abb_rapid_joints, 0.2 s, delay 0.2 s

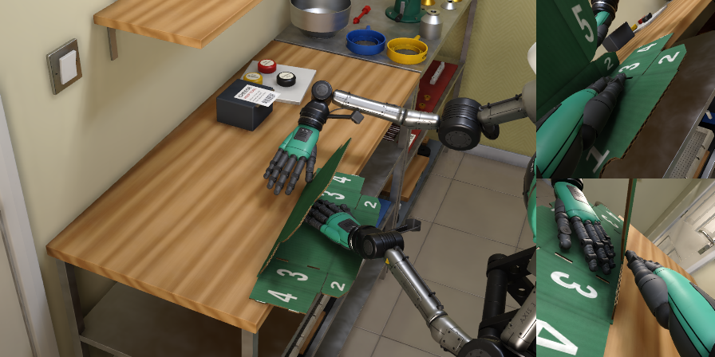R joints 53 13 -15 54 69 -86 -76, 603 -118 846, 2 24 -97, 13 96 24, 28, tips 57 105 72, 26 141 100, 4 153 102, -18 145 97, -39 121 88. L joints 23 31 -46 108 24 -36 14, 480 -9 789, 26 -29 -92, -72 58 -38, 30, tips 56 -104 74, 27 -144 96, 4 -155 100, -18 -146 95, -40 -124 83. Torso joints 250. Base. Camera 253 1205 1863, 25 -77 -59, -95 -32 2
T_ROB_R: MoveAbsJ [53.4,12.8,-14.6,53.5,69.2,-86.4,-76.1], vmax, fine, tool0;
T_ROB_R: g_MoveTo 27.7;
T_ROB_R: Set_thumb [56.7,104.6,72.5];
T_ROB_R: Set_index [26.3,141.1,100.1];
T_ROB_R: Set_middle [4.4,153.4,102.1];
T_ROB_R: Set_ring [-17.7,144.9,97.4];
T_ROB_R: Set_little [-39.5,121.2,87.6];
T_ROB_L: MoveAbsJ [22.7,31.5,-46.2,107.9,24.3,-35.8,14.2], vmax, fine, tool0;
T_ROB_L: g_MoveTo 30.3;
T_ROB_L: Set_thumb [55.7,-104.1,74.1];
T_ROB_L: Set_index [26.9,-143.7,96.2];
T_ROB_L: Set_middle [4.3,-155.0,100.0];
T_ROB_L: Set_ring [-17.8,-146.5,95.3];
T_ROB_L: Set_little [-40.2,-124.1,83.2];
Set_torso [249.7];
Set_base [0.0,0.0,0.0];

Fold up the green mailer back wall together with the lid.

T_ROB_R: MoveAbsJ [49.4,13.9,-16.3,58.7,67.3,-86.4,-75.3], vmax, fine, tool0;
T_ROB_R: g_MoveTo 31.0;
T_ROB_R: Set_thumb [61.9,101.2,74.8];
T_ROB_R: Set_index [26.3,143.4,96.9];
T_ROB_R: Set_middle [4.5,153.4,102.1];
T_ROB_R: Set_ring [-17.6,144.3,97.7];
T_ROB_R: Set_little [-40.5,123.3,84.5];
T_ROB_L: MoveAbsJ [24.1,31.2,-47.3,106.4,26.0,-38.9,13.9], vmax, fine, tool0;
T_ROB_L: g_MoveTo 14.3;
T_ROB_L: Set_thumb [55.2,-103.5,74.1];
T_ROB_L: Set_index [26.0,-138.0,102.0];
T_ROB_L: Set_middle [4.3,-141.7,112.9];
T_ROB_L: Set_ring [-15.8,-133.0,108.1];
T_ROB_L: Set_little [-40.2,-122.9,85.5];
